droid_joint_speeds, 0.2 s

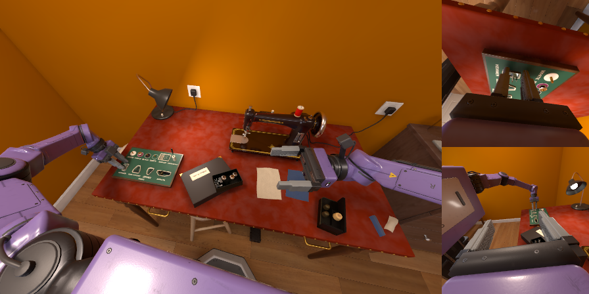R joints 137 54 26 121 49 -67 73, 382 -72 332, -21 97 -7, 98 22 1, 94. L joints 90 79 56 58 107 84 37, 413 599 37, 2 -38 -93, 100 9 -1, 26. Torso joints 734. Base. Camera 124 19 695, 61 16 -78, 26 -97 0

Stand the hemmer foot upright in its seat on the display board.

[0.01, 0.01, -0.01, 0.01, -0.01, -0.01, 0.00, 0.00, 0.01, 0.02, 0.00, 0.03, -0.02, 0.00, 0.02, 0.62, 0.000, 0.000, 0.000, 0.00]
